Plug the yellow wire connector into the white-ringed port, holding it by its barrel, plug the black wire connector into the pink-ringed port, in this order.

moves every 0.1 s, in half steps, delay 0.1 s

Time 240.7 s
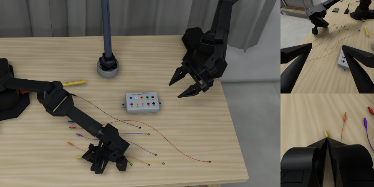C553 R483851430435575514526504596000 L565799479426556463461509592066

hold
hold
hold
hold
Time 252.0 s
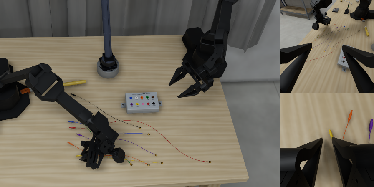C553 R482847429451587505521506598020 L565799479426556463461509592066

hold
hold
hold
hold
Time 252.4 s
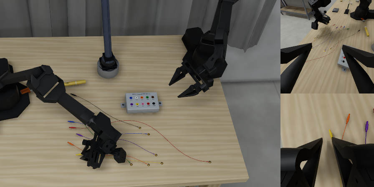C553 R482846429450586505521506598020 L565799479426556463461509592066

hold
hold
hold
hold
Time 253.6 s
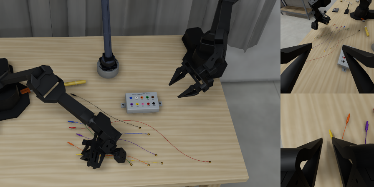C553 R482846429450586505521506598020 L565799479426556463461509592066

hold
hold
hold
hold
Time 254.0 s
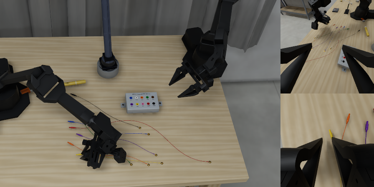C553 R482846429450586505521506598020 L565799479426556463461509592066

hold
hold
hold
hold
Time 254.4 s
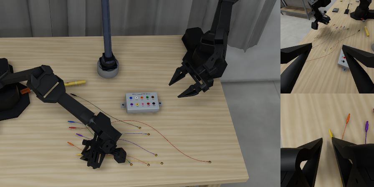C553 R482846429450586505521506598020 L565799479426556463461509592066

hold
hold
hold
hold
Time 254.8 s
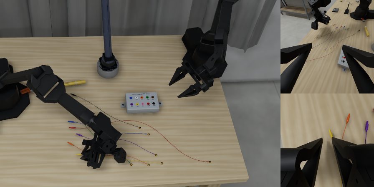C553 R482846429450586505521506598020 L565799479426556463461509592066

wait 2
R505486498498500495500
R505486498497500492500
R505484498496500490500
R503480497495500487500
R504472495494500482500
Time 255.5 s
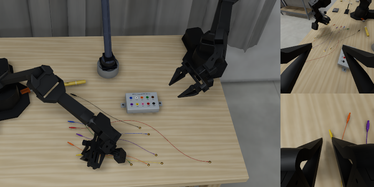C553 R482848429450587505520506598020 L565799479426556463461509592066

R505464493493500480500
R504464491493500480500
R504464491493500480500
R506466492493500480500
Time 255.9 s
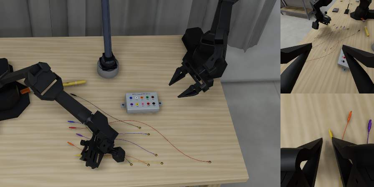C553 R482847429456590504520506598020 L565799479426556463461509592066

R505464493493500480500
R505466493493500480500
R505466493493500480500
R505466493494500478500
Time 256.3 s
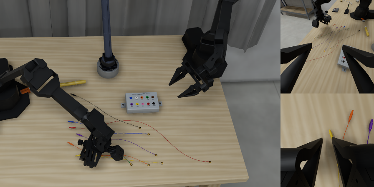C553 R482847429462592503521506598020 L565799479426556463461509592066

R506464492491500475500
R505460487492500473500
R504462491493500475500
R504464491493498475500
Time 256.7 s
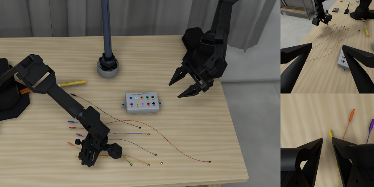C553 R482846429470596501521506598020 L565799479426556463461509592066

R503466493493500475500
R503466493491500475500
R505462489492500473500
R504464491492500473500
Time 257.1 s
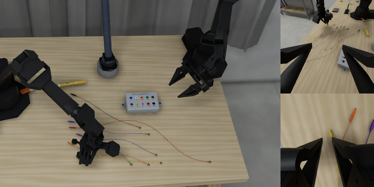C553 R481845429479598499521505598020 L565799479426556463461509592066

R504464491491500470500
R503462488491500470500
R503466488491500470500
R504466486489500465500
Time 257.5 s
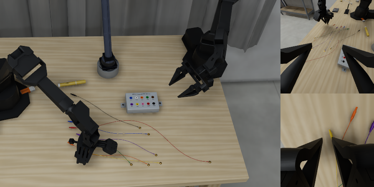C553 R481845429488599498520504598020 L565799479426556463461509592066

R504466484488502467500
R504472491491502475500
R504474495494500482500
hold
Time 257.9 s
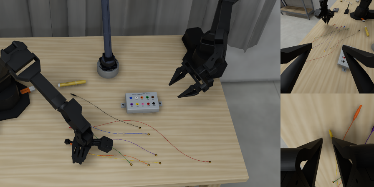C553 R481845428500600495521505598020 L565799479426556463461509592066

R506470492
hold
hold
hold
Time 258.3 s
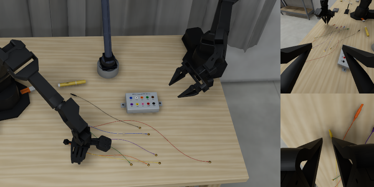C553 R481845428503600495521505598020 L565799479426556463461509592066

hold
hold
hold
hold
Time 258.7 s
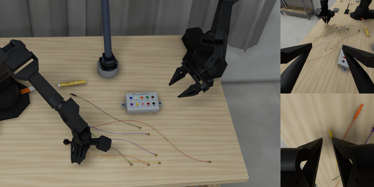C553 R481845428503600495521505598020 L565799479426556463461509592066

hold
hold
hold
hold
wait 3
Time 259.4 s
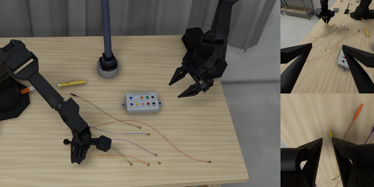C553 R481844428503600495521505598020 L565799479426556463461509592066

hold
hold
hold
hold
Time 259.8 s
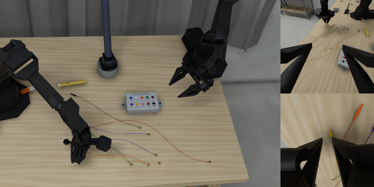C553 R481844428503600495521505598020 L565799479426556463461509592066

hold
hold
hold
hold
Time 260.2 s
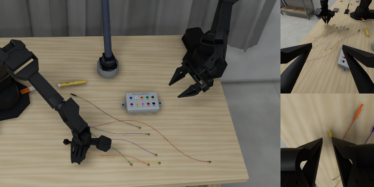C553 R481844428503600495521505598020 L565799479426556463461509592066

hold
hold
R509476495
R509480495
R511486494
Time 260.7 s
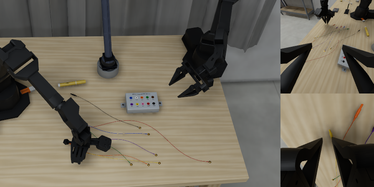C553 R481844428503600495521505598020 L565799479426556463461509592066

R513492495
R512496496
R512502498
R512506498
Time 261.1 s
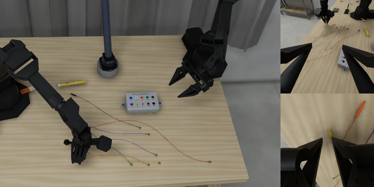C553 R482845427505600493522505598020 L565799479426556463461509592066

R513508499
R513512499
R513514499498498499500
R514518497
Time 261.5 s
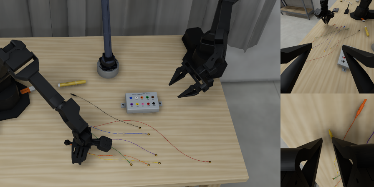C553 R482845428504600493522505597021 L565799479426556463461509592066

R514520497
R513518495
R509508493
R509502495499500497500
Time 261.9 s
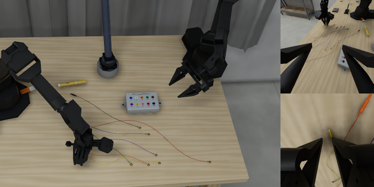C553 R483848428504600493521506598020 L565799479426556463461509592066

hold
hold
R509502499
hold
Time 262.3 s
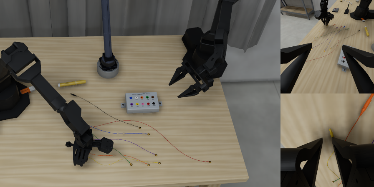C553 R483848427504600493521506598020 L565799479426556463461509592066

hold
R508502501
hold
hold
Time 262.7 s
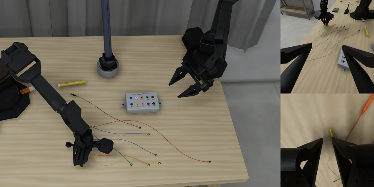C553 R483848427504600493521506598020 L565799479426556463461509592066

R511486500497500497500
R514472497495498496500
R518458494492498492500
R521444491489498489506
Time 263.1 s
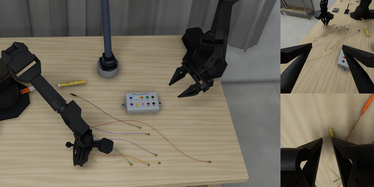C553 R483848427504600493521506598020 L565799479426556463461509592066

R522432490489500485500
R521424487487500484500
R520430489489500485500
R517440490
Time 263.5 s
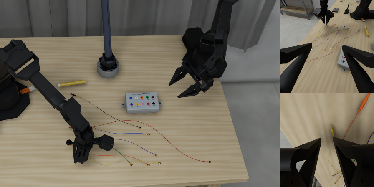C553 R484843427508599490521508597026 L565799479426556463461509592066

R515450491492500488500
hold
hold
hold
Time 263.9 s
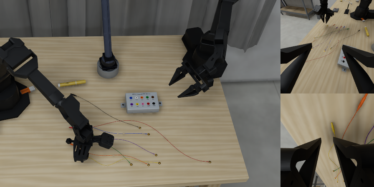C553 R485841426509599489521509597026 L565799479426556463461509592066

hold
R510468498496498505500
R509470499497494516500
R509474504499490532500
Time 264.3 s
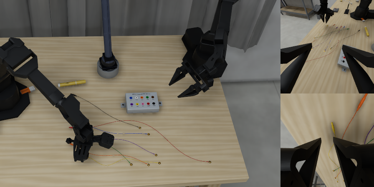C553 R485839426506599488520510597026 L565799479426556463461509592066

R508490508501486544500
R507496509502486551500
R505496509504486554500
R505496509504486552500
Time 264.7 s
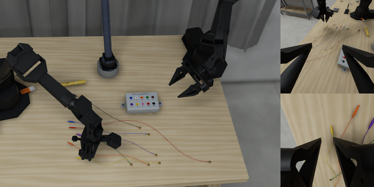C553 R485840428480597491510511599026 L565799479426556463461509592066

R503494508503486549500
R503494508502486546500
R504496506501488544500
R506496507501488539500
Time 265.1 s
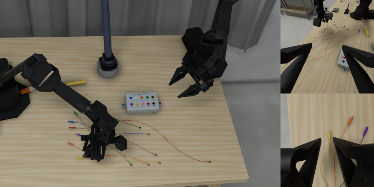C553 R484841430454588492499509600026 L565799479426556463461509592066

R507494505499490532500
R507490503500494522500
R506488500499496513500
hold
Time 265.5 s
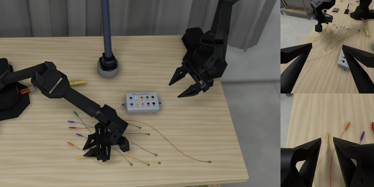C553 R484842432441580491493507600026 L565799479426556463461509592066

R506488496
hold
hold
R502492496497498497492
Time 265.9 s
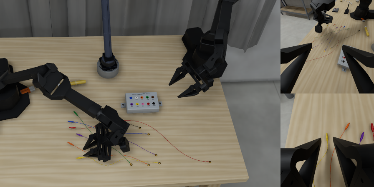C553 R484842431439579491493507600026 L565799479426556463461509592066

R496498494
R490510494496496494500
R487514490497498492500
R489510489496498490500
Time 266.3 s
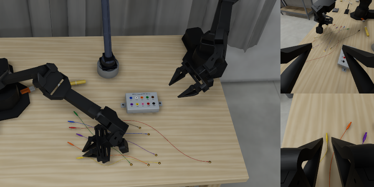C553 R483847431439579490491506599018 L565799479426556463461509592066

R494500489
R499490491
R505484493
R507480494
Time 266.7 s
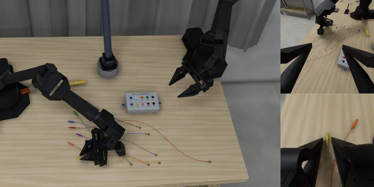C553 R481851431440579489491506599018 L565799479426556463461509592066

R507480494
hold
hold
R507480494496502494482
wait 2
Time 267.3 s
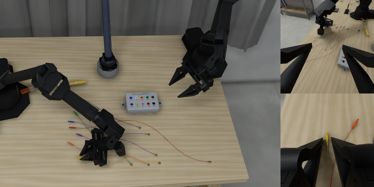C553 R481851431441580489491506599009 L565799479426556463461509592066

hold
R508480492496500494500
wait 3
R510456498
R516430504497500492500
R527404522501496477500
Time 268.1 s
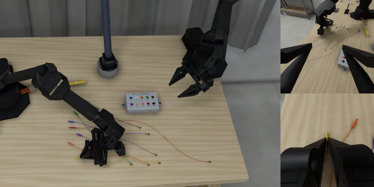C553 R481851431440579490491506599005 L565799479426556463461509592066

R546384541507492457500
R562384565513488443500
R571396580516486435500
R576410593516486435500
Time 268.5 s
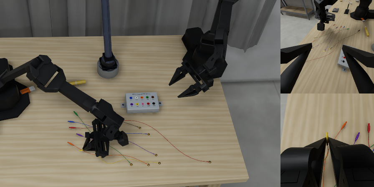C553 R487838438456589493489503599005 L565799479426556463461509592066

R580418599516486435500
R583428607517486438500
R586434610517486438500
R586438610519488439500
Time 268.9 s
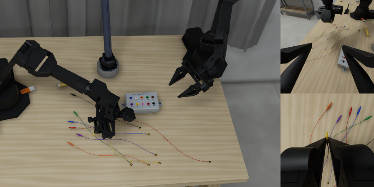C553 R499830453486599500481497598005 L565799479426556463461509592066

R588442611517488438500
R587446613517488438500
R587450613517486438500
R585458614520486437500
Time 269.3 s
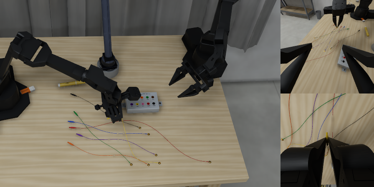C553 R513826470516598511473494596005 L565799479426556463461509592066

R583464613521486435500
R581474608522488431500
R577480602523488429500
R564484585522490431500
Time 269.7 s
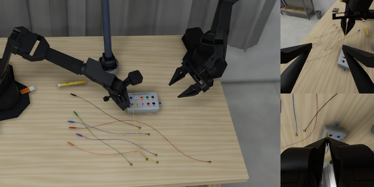C553 R525826487544587524462493592005 L565799479426556463461509592066

R565492582519488428500
R484478482495506517500
hold
hold
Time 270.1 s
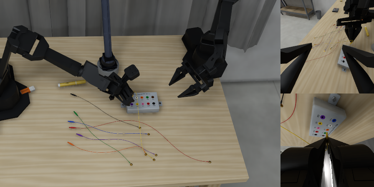C553 R530826494559574533457493590005 L565799479426556463461509592066

hold
hold
hold
hold
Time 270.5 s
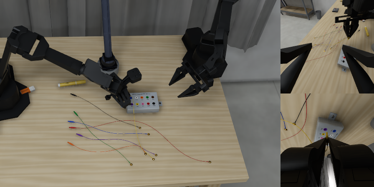C553 R525826489546585527463490592005 L565799479426556463461509592066

hold
hold
R534478527502496479500
R557484554503492467500
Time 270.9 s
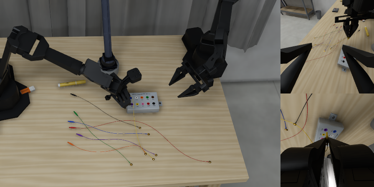C553 R525826489546585527463491592005 L565799479426556463461509592066

R565492568504488458500
R551508565507488462500
R532510542508492466500
R519510517507498473500
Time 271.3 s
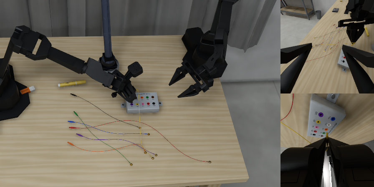C553 R534826499560573533453498588005 L565799479426556463461509592066

R511508505506502481500
R507506499505502487500
hold
hold
